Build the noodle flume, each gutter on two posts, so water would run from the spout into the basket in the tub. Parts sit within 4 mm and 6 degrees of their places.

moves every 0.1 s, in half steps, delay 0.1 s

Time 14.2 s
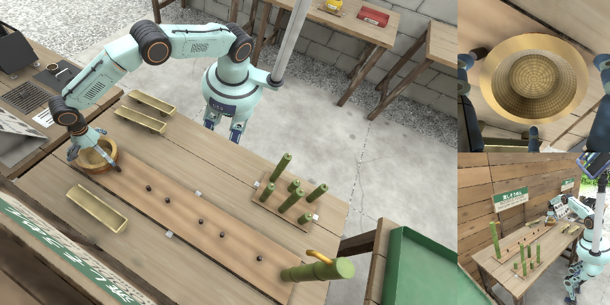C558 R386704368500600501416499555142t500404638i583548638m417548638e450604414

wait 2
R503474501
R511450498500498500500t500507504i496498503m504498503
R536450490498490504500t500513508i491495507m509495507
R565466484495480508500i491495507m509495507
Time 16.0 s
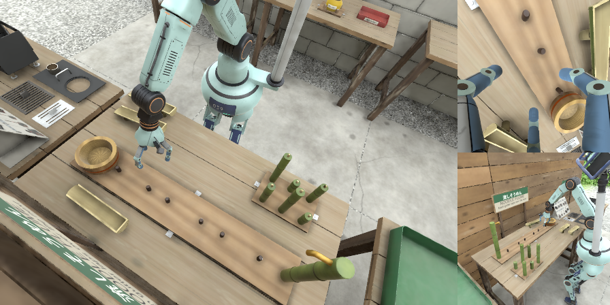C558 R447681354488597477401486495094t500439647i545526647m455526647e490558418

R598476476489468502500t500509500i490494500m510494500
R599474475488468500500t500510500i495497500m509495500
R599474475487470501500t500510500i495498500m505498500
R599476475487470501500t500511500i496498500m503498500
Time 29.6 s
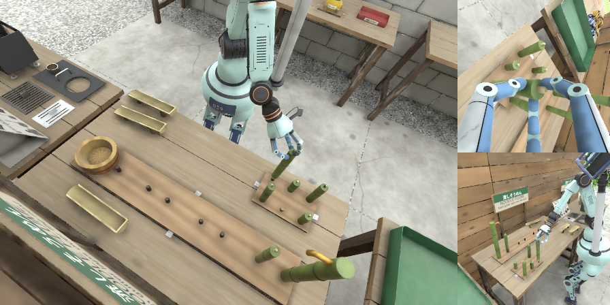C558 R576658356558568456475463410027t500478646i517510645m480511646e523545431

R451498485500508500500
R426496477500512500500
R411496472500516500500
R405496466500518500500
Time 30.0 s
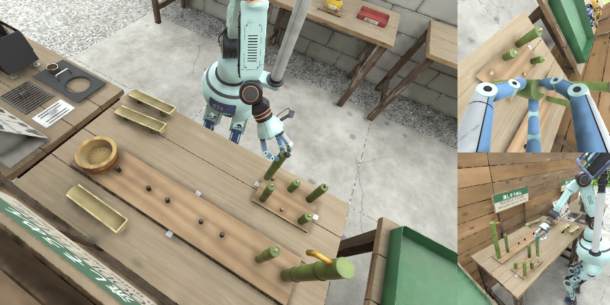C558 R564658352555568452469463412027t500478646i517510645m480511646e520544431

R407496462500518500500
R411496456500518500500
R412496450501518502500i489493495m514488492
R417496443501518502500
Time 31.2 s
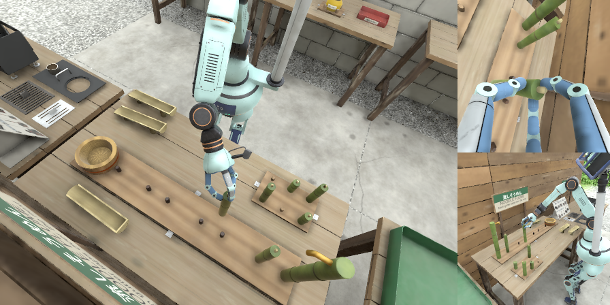C558 R517657309533568435437464431027t500478646i517510645m480511646e508555414

R478498455498510501500
R491498477
R499498494
hold
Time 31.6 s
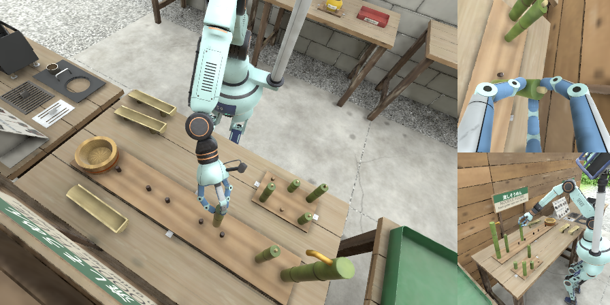C558 R513656300529568433434463435027t500478646i517510645m480511646e507559409

R500500500
R502500496i490493495m515487491
R513500483
R525502468
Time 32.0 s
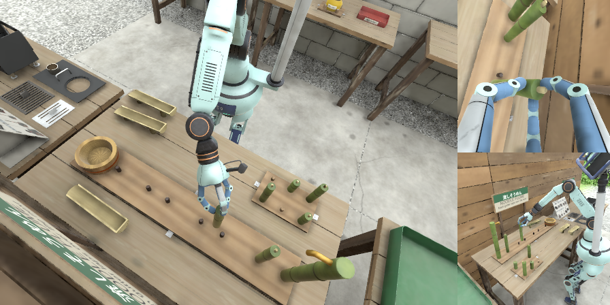C558 R513656300529568433434463435027t500478646i517510645m480511646e507560409

R528504465
R525506468
R514510480
R505514492t499513494i491493495
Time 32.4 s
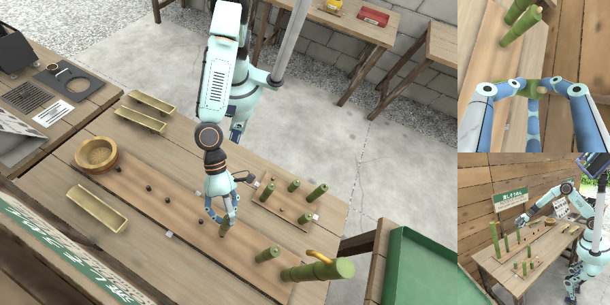C558 R519658293529568433434463435027t500478646i517510645m480511646e509563405

R501518502
R500518504
R501520509
R500520512t499514494i491494496
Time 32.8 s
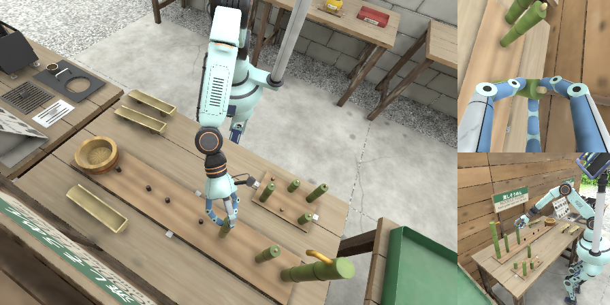C558 R519661293529568433434463435027t500478646i517509645m480510646e509565403

R499522510
R499524505
R499518503
hold
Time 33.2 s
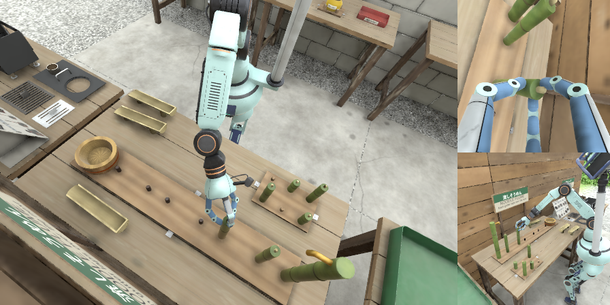C558 R519666294529568432434463435027t500478646i517509645m480510646e509566402

Ri492495496
hold
Rt499511496i494496498m511490494
Rt500504498i498499499m504497498
Rt500499500i501500500m499500500
Rt500497500i503501500m497501500
Rt500495500i504502500m496502500
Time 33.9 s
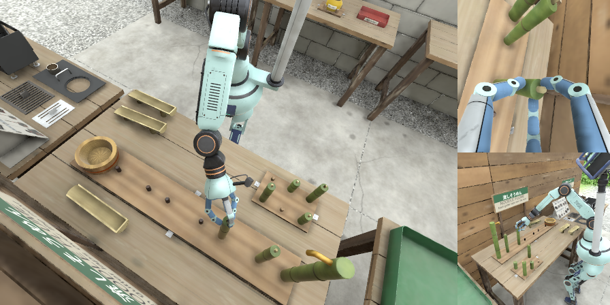C558 R519667295529568432434463435030t500476646i519510645m479511646e509566401

Rt500493500i508505501m494504500
Ri507505501m496503500
hold
hold
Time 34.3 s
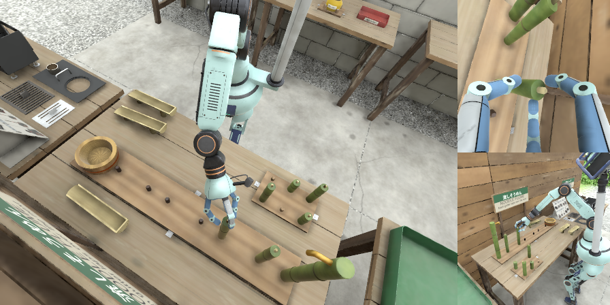C558 R519667295529568433434463435044t500469646i526515646m473515646e509566401

hold
R495482515
R493466535t500496500i503502500m497503500
R511472557500494500500
R536490567500486500500
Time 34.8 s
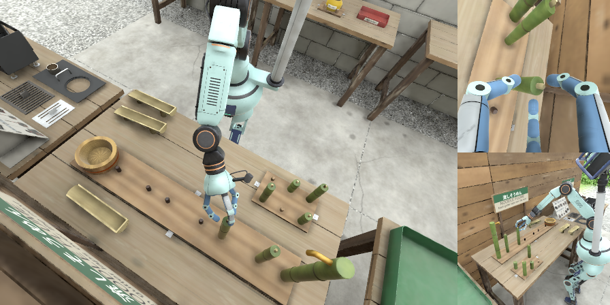C558 R518663298529568432434463435048t500468646i528516646m473515646e509563405

R556510567500482500500
R569526564500480500500
R574532561502480499500
R571532560502480499500
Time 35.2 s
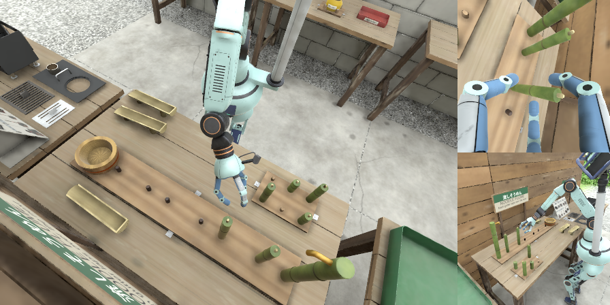C558 R529664313536568436442463427053t500465646i530517646m470518646e511557411

R571532560500480500500
R573532559500480500500
R573532559502480499500
R566530556502480499500
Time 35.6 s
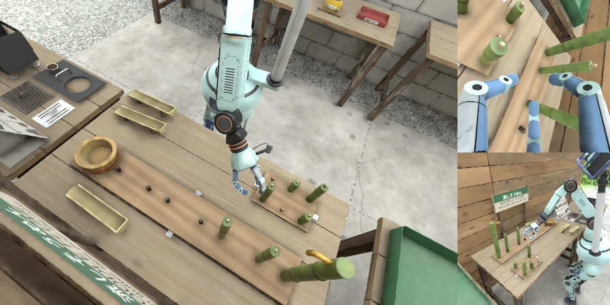C558 R543670324544568441452463421053t500465646i530517646m470518646e515557411

R552524544500484500500
R535516531500490500500
R516508516
R505502504502498499500
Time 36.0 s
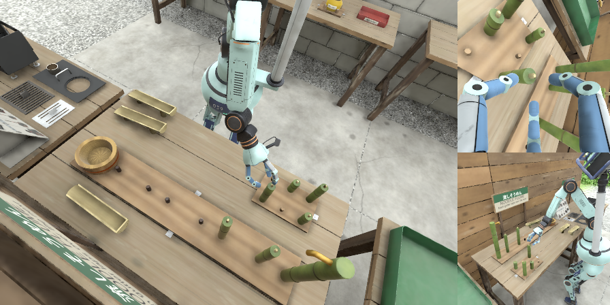C558 R557676336551568448463463415053t500465646i530517646m470518646e519557410

hold
R500500500
R502504499
R511518491
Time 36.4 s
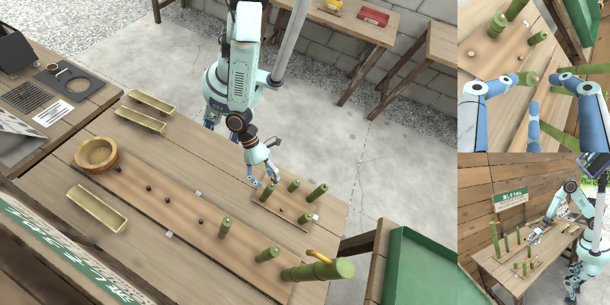C558 R557677337552568449463464414053t500465646i530517646m470518646e519557410

R521532480t500505500i495497500m504497500
R523536477t500512500i490494500m509494500
R519532481i490494500m510494500
R510520489t500512500i490494500m510494500
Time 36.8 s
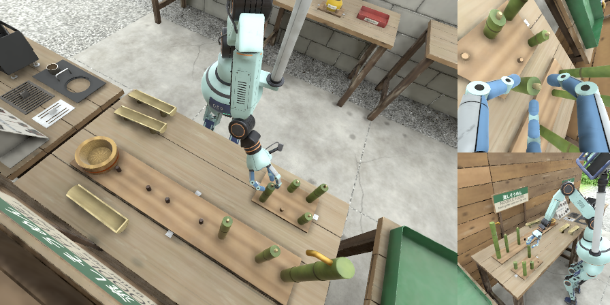C558 R561682333552568449463464414044t500470646i526515646m474515646e521562404

Rt500505500i496498500m505497500
R500500500t500504498i494496497m505497497
Rt500508496i487492493m511493494
Rt500512494i484490491m515491492
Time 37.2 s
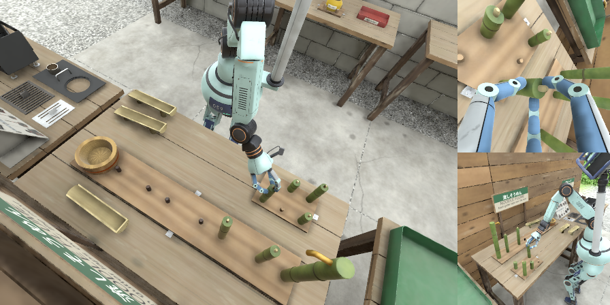C558 R562685332552568449463464414030t500478647i520512647m480512647e522564402

Ri485492492
hold
hold
R499476498
R492456498
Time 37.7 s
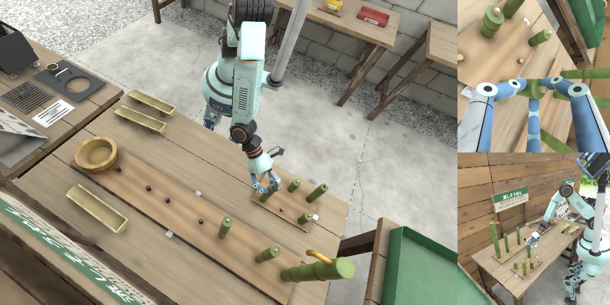C558 R562684332552568449463464414027t500479646i518511646m481511646e522564402

R463458492500508500500
R430474484500516500500
R408484476500520500500i487493494
R400492474500522500500
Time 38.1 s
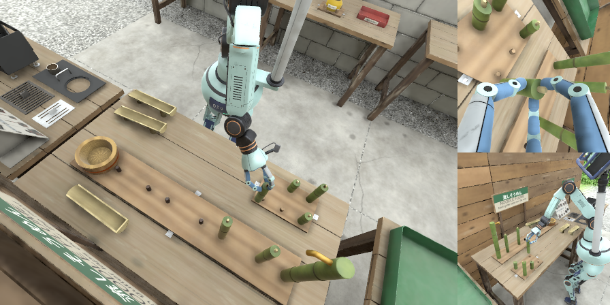C558 R552677329548568445457464417027t500479646i518510645m481511646e518559408

R397492473500522500500
R398492475500522500500
R400492474500522500500
R400494474500522500500
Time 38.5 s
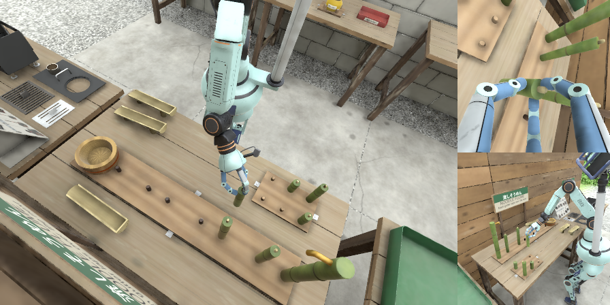C558 R529675323539568438444464425027t500479646i518511645m481511646e511559409

R400494474501524502500
R401494475501522502500
R400492474498522501500
R407494477498522501500
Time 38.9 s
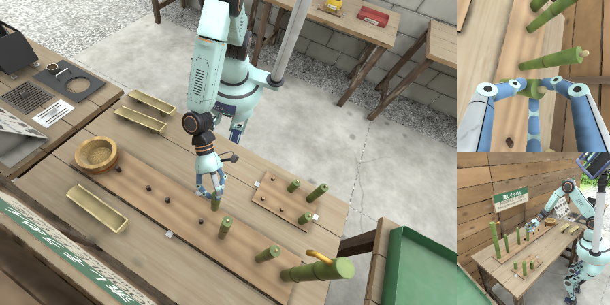C558 R507674317528569433433464435027t500479646i518511645m481511646e504560409

R426494481500518500500
R448496487500512500500
R474498492
hold
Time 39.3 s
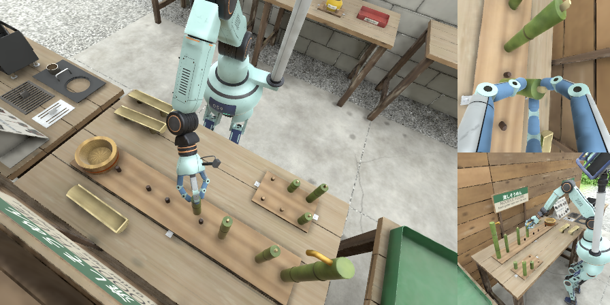C558 R493673313521568430426464443027t500479646i518511645m481511646e499562408

hold
Ri488493494m514491492
R503500498500502500500
R513502483
R524504469
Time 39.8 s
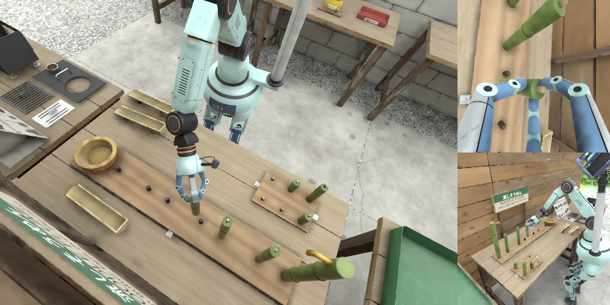C558 R492673313520568430425464444027t500479646i518510645m481511646e498562408

R525508468
R520512474
R511516484
R504518495
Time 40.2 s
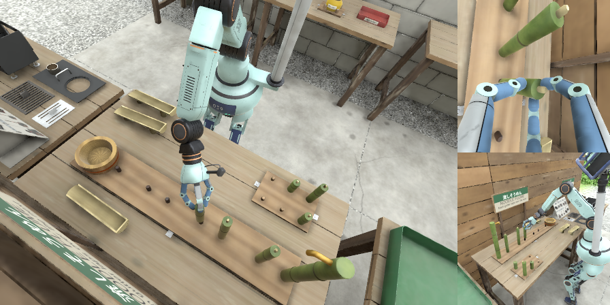C558 R497675307520568430425464444027t500479646i518510645m481511645e500565404

R500522500
R501526502
R501530502
R502532503
